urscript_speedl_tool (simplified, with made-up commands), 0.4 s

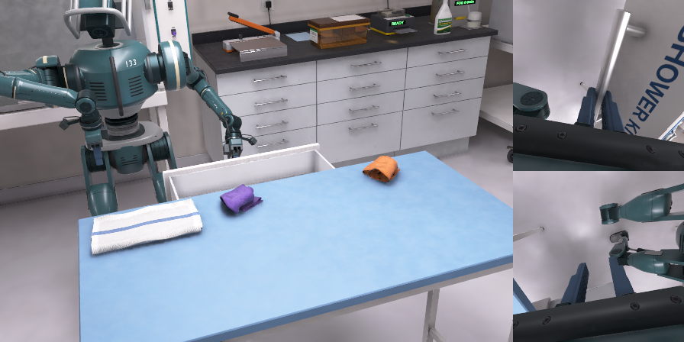R -560 711 1551, -5 99 15, -28 -16 95, 33. L -127 923 1817, 6 74 -67, 22 -67 -71, 11. Base. Camera 1648, -2 45 89, 100 5 0

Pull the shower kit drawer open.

right: speedl(in_tool([0.000, -0.028, -0.003, 0.03, 0.00, 0.00]), a=5)
right: rq_move(175)
left: speedl(in_tool([0.012, 0.013, -0.079, -0.01, 0.01, -0.01]), a=5)
left: rq_move(181)
set_base([0.000, 0.000, 0.000])
